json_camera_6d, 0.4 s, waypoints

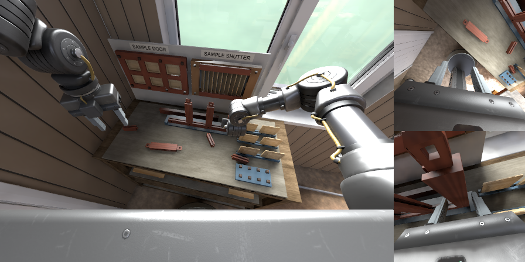R 194 -49 756, 14 -16 98, 98 17 -11, 56. L -260 -22 408, 0 58 81, 96 -24 17, 56. Base. Head 0 54. Camera 708, 0 -58 -81
{"right": {"position": [0.194, -0.049, 0.756], "rotation": [0.151, -0.971, -0.186, 0.978, 0.174, -0.113], "gripper": 0.056}, "left": {"position": [-0.260, -0.022, 0.408], "rotation": [-0.290, -0.779, 0.556, 0.957, -0.237, 0.168], "gripper": 0.056}, "base": [0.000, 0.000, 0.000], "head": [0.000, 0.948]}

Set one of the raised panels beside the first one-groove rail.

{"right": {"position": [0.214, -0.045, 0.712], "rotation": [0.021, -0.995, -0.098, 0.993, 0.032, -0.112], "gripper": 0.020}, "left": {"position": [-0.260, -0.022, 0.408], "rotation": [-0.290, -0.779, 0.555, 0.957, -0.237, 0.168], "gripper": 0.056}, "base": [0.000, 0.000, 0.000], "head": [0.001, 0.948]}
